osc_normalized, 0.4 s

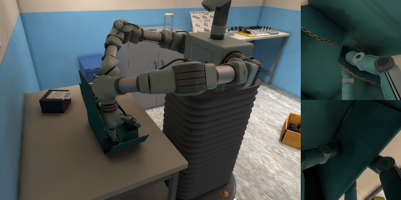R 552 -100 45, 8 -29 -95, 11 -95 30, 21, tips 0 -27 145, 3 6 146, -18 10 144. L 563 120 48, -9 -1 -100, 31 95 -4, 66, tips 0 1 144, 96 -52 130, -7 -10 142. Base. Camera 726 757 602, -38 -78 -50, -91 42 3

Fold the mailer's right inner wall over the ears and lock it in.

[-0.003, -0.018, -0.041, -0.296, -0.033, -0.010, 0.94, 0.000, 0.007, 0.000, -0.007, -0.001, 0.003, 0.000, 0.000, 0.000, -0.001, 0.000, 0.001, 0.000, 0.000, 0.000, 0.07, 0.000, 0.000, 0.000, 0.000, 0.000, 0.000, 0.000, 0.000, 0.000, 0.000, 0.000, 0.000]
